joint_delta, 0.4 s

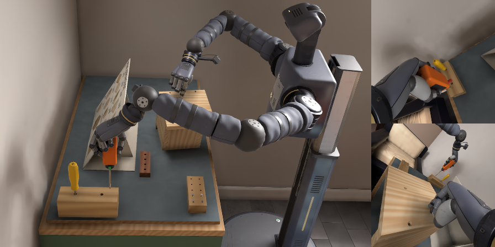R joints 105 45 -101 113 106 -30 -15, 489 -10 213, 18 29 -94, 21 92 32, 0, tips 21 43 81, 18 44 123, 7 43 74, -10 40 66, -22 39 59. L joints 106 52 -93 61 81 -69 20, 685 447 264, 0 0 -100, -98 -18 0, 36, tips 15 -20 124, 24 -71 125, 6 -71 125, -10 -42 56, -22 -42 51. Torso joints 690. Base. Camera 465 1508 1093, 0 -83 -55, -100 -5 8

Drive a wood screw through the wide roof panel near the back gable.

R492500495495498500493500t500501500i496503500m500500500r500500500l500500500 L514679532765574478403485t503467490i498517495m499517494r499500501l501501501 B500500500
